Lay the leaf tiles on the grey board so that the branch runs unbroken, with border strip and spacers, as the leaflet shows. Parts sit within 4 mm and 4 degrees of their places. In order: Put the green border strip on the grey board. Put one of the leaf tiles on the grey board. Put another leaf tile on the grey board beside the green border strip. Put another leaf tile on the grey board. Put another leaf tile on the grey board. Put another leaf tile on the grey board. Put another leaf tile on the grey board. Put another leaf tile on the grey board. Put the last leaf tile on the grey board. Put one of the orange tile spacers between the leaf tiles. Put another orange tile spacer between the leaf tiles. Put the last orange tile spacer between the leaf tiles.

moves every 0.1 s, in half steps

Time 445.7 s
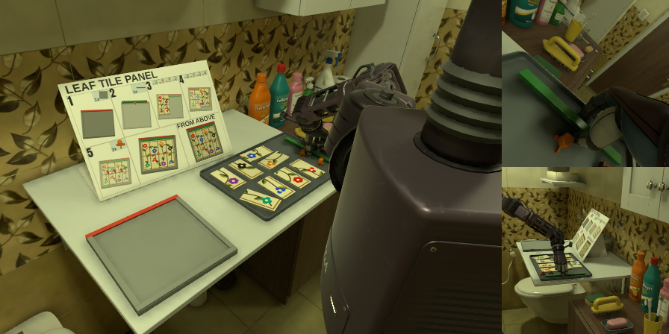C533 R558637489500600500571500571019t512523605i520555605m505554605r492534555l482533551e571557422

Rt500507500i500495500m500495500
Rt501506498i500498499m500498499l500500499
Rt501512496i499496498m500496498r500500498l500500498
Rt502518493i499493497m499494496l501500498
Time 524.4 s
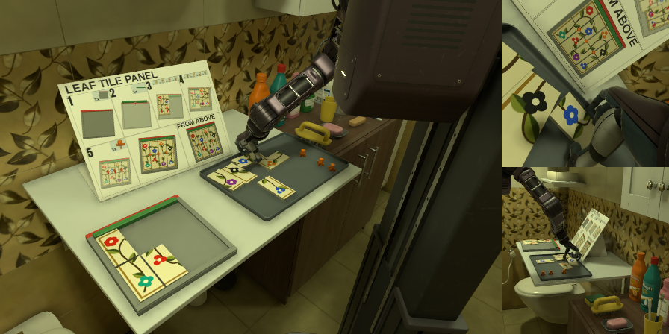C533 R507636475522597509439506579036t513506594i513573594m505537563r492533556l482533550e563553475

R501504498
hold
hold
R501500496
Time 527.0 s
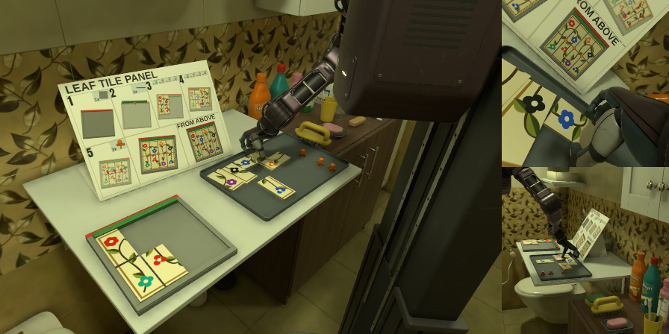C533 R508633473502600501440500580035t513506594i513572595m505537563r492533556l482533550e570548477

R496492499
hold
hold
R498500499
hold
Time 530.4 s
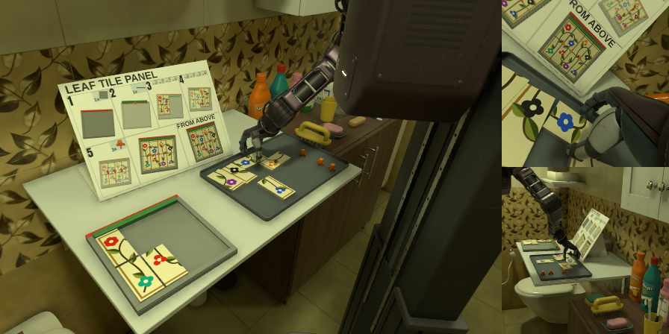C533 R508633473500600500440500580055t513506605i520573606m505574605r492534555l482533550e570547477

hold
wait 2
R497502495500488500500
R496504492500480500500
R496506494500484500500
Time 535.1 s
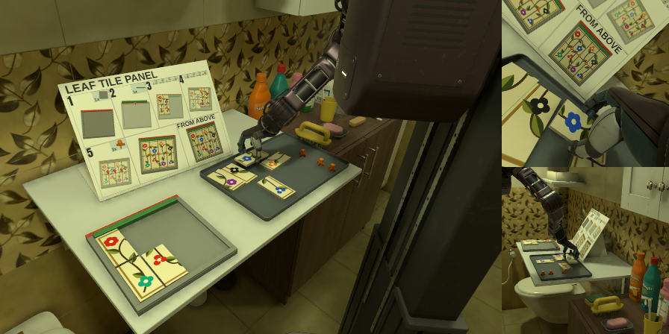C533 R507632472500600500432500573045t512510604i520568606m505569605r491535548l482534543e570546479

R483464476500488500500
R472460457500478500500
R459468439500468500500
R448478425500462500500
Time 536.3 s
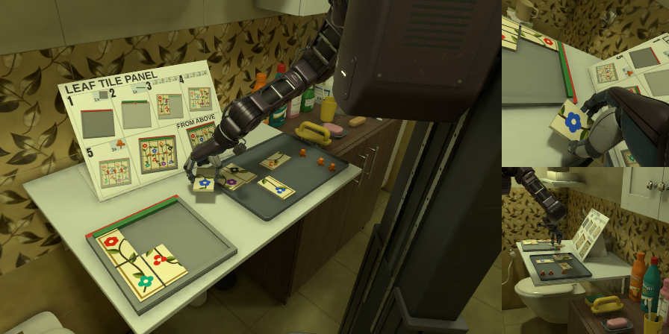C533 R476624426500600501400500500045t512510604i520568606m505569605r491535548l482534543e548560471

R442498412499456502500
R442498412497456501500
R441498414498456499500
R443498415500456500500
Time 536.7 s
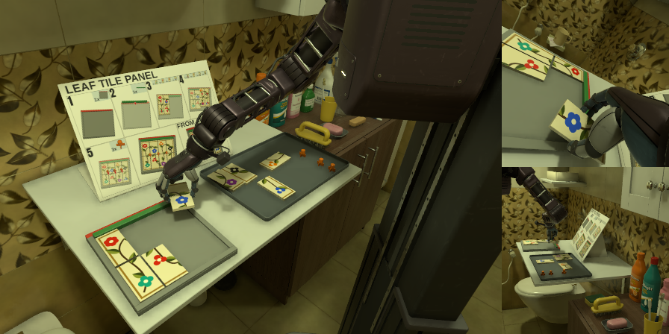C533 R464624408500600500405500468045t512510604i520568606m505569605r491535548l482534543e533564464

R445502415500456500500
R446506418500458500500
R454514428500464500500
R462524442499472502500e440494458
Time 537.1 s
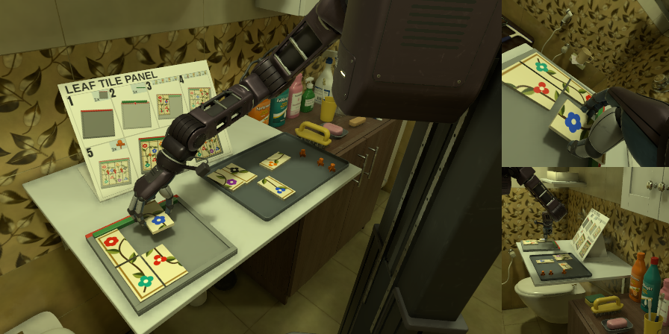C533 R453627392500600500418500442045t512510604i520568606m505569605r491535548l482534543e517565454

R476526463499482502500e460496468
R489522482500490500500e481500481
R498512493
R501504496
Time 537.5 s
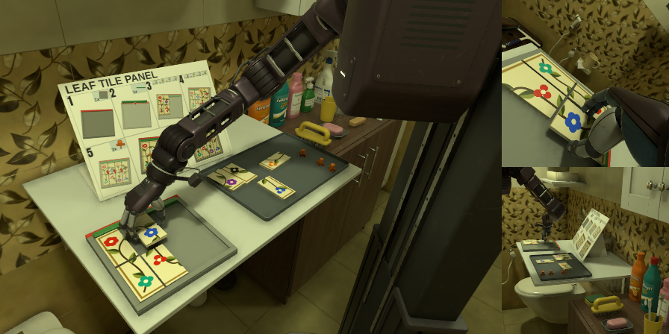C533 R450631389500600500422500437045t512510604i520568606m505569605r491535548l482534543e512565449

hold
hold
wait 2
R505500497
hold
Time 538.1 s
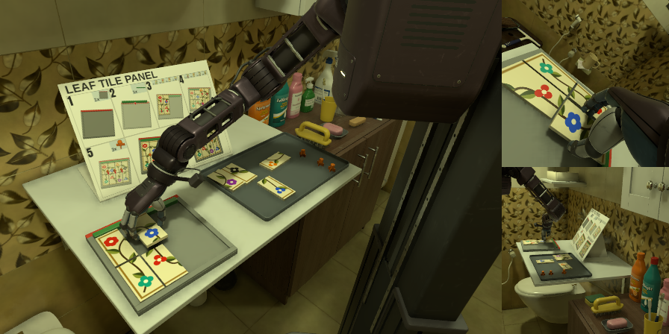C533 R451631388500600500422500437045t512510604i520568606m505569605r491535548l482534543e512565449

hold
R501498498
hold
R501500498
R501506498
R501512498
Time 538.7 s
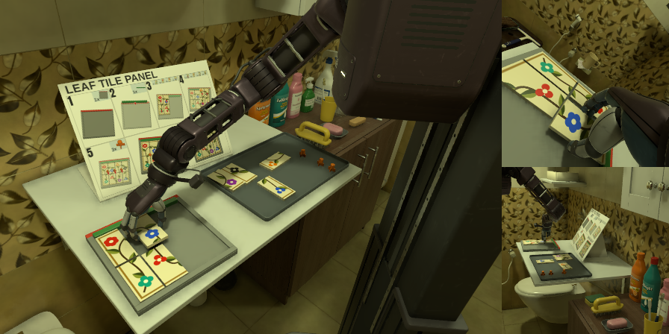C533 R451632388500600500422500437045t512510604i520568606m505569605r491535548l482534543e512565449

R501514498
R501512498
R500508500
R497506501t501512499i499494499m500494498r500501500
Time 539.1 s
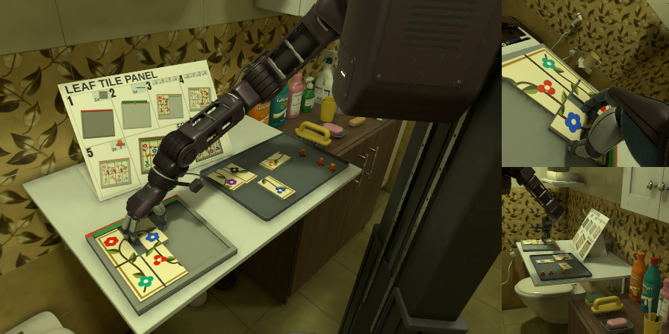C533 R451635389500600500422500437045t512510604i520568606m505569605r491535547l482534543e512566448

R497504501t500504500i500498500m500498500
R500500500t500499500i500501500m500501500r500499500
Rt500497500i500504500m500504500r500499500
R500498500497500503500t500497500i500504500m500504500
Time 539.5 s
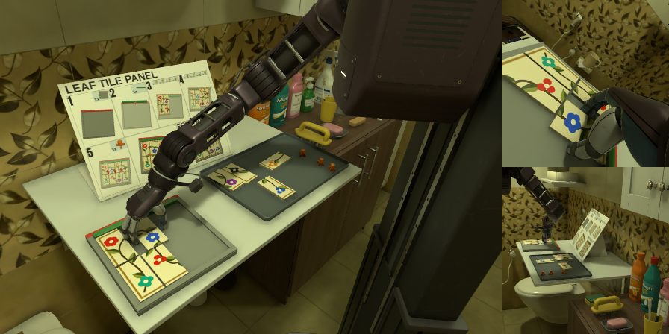C533 R450635389500600500422500437050t512508605i520570606m505571605r492534548l482534543e512566448

R501494504488494513500
R499490508481488521500
R498492506486490517500r500500502l500500501
R494496498r500501504l500499503
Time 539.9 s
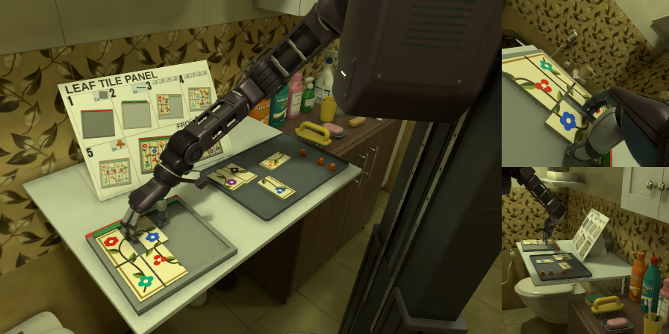C533 R449633390489599490427485433054t512506605i520572606m505573605r492534549l482534544e514565452

R488500490497500501500r500500504
R483500486l501498503
R485498489r500500502l501499502
R488498490r500500502l501499502
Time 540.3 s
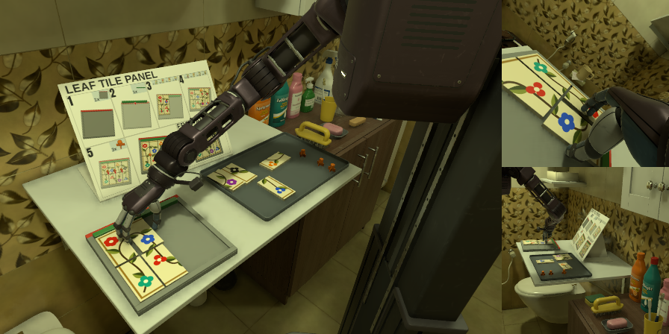C533 R446633388489599489427485434055t512505605i520572606m505573605r492534553l482532548e512564450

R492500493t500501500
R496500494r500500501l500500501
Rr500500501
Rt500502500
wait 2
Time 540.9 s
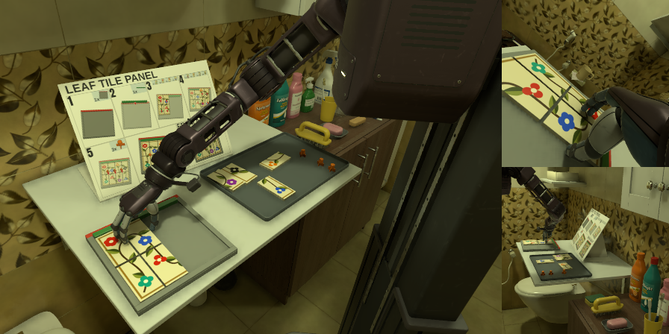C533 R445633388489599489427485434054t513506604i520572606m505573605r492534554l482532549e511564448

R502496501t500501500i500501500m500501500
R503492503
R504482506t500499500i500501500
R506474514503500499500r500500501l500500501
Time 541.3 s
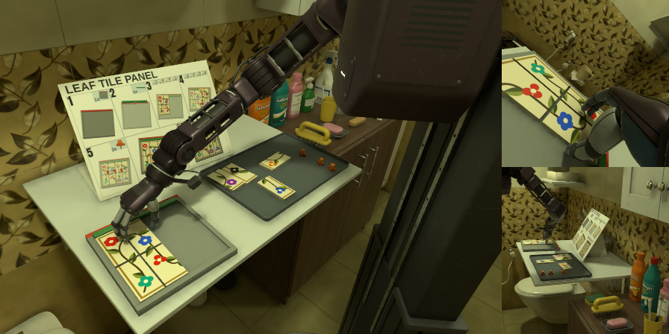C533 R446631389489599489427485434054t513506604i520573606m505574605r492534554l482532549e512564450

R511466539505498497500
R517464566506496494500
R527474593509494490500
R538486611512492487500
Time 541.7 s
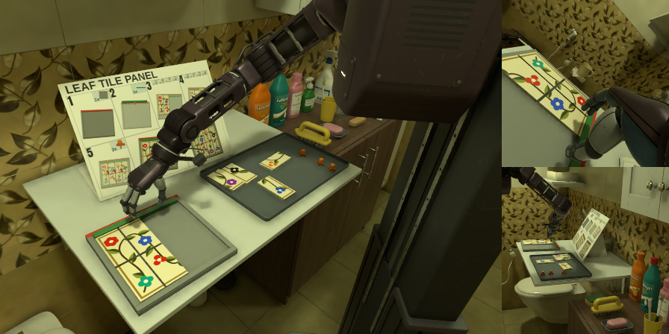C533 R449625402493600494428491431056t513505604i520573606m505574605r492534555l482532550e513556461

R553494618511490487500
R564498615507492490500
R576500610506492496500
R587500603503492499500
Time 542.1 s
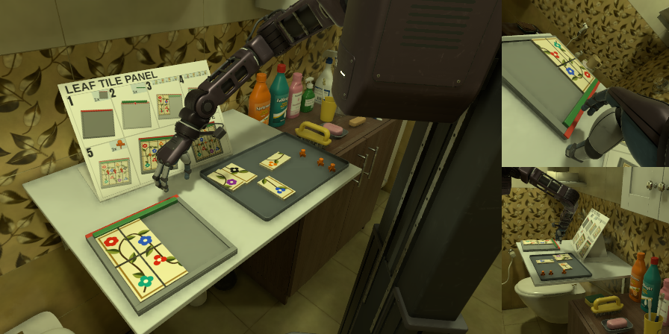C533 R460624424499600499431499427056t513505604i520573606m505574605r492534555l482532550e522543476

R594502593501492498500
R597508584501492498500
R587522563500492500500
R571532546500494500500
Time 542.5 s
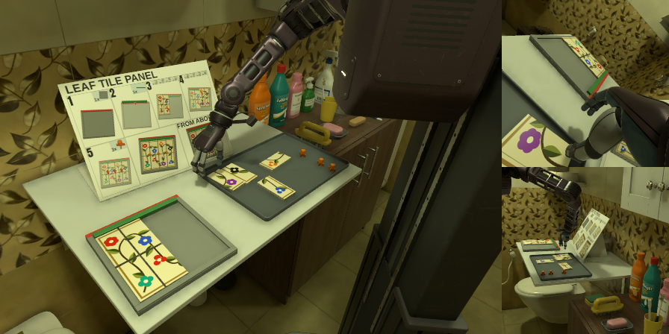C533 R479625443500600500436500423056t513505604i520573606m505574605r492534555l482532550e536536484

R546534527
R522528511
R506516500500498500500
hold
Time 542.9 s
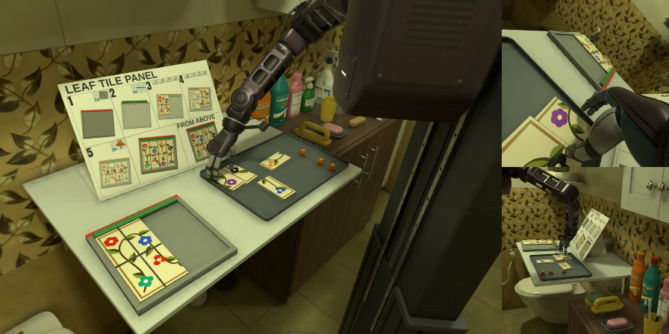C533 R488632449500600500437500422056t513505604i520573606m505574605r492534555l482532550e541538484

hold
R501500498
hold
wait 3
R497498497
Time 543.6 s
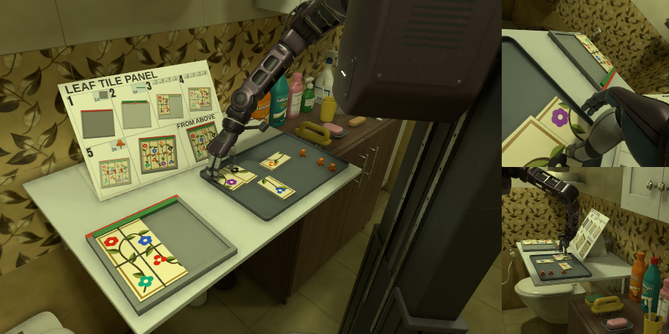C533 R488632449500600500438500422056t513505604i520573606m505574605r492534555l482532550e541539484

R495496496
hold
hold
hold
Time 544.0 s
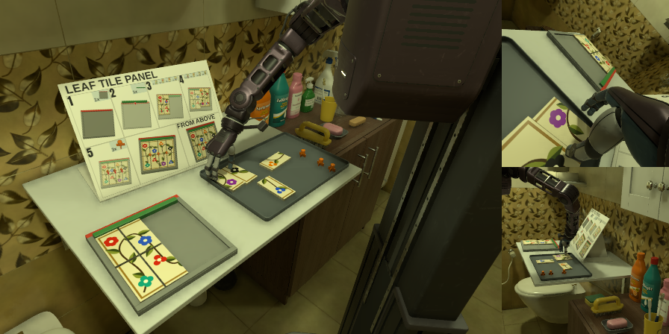C533 R487632449500600500438500422056t513505604i520573606m505574605r492534555l482532550e541538484

R489498496
R472498497
R449498496494500504500
R438498497486500510500
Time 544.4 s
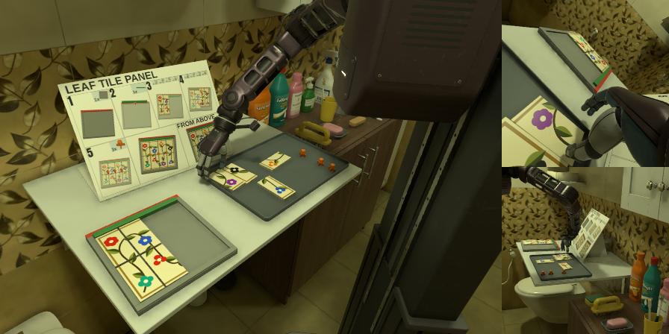C533 R480632449498600497438496422056t513505604i520573606m505574605r492534555l482532550e538541482

R446500499484500512500
R463500499486500510500
R482506498493500508500
R494512498
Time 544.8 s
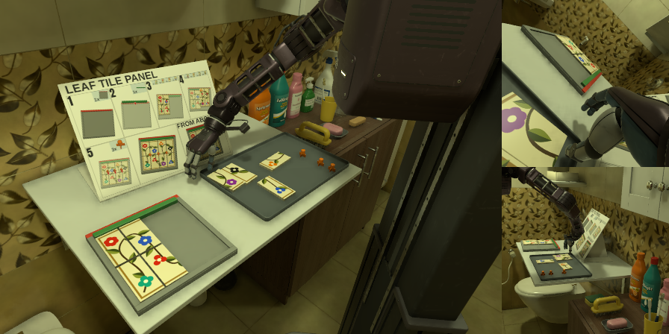C533 R473633449491599489439485422056t513505604i520573606m505574605r492534555l482532550e538548478

R501514498e494508494
R501512498
R501508496
R504506495
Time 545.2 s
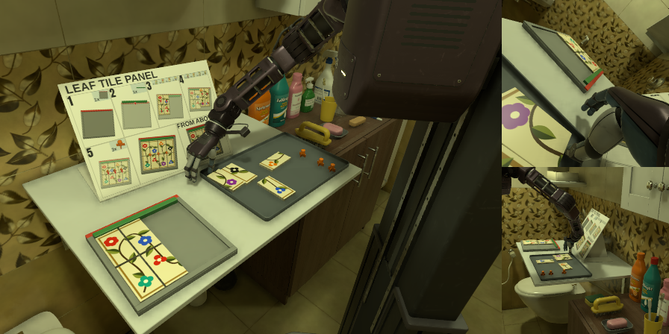C533 R473635448491599489439485422056t513505604i520573606m505574605r492534555l482532550e537550477

R504502495
R506500494
R511498491
R514498488
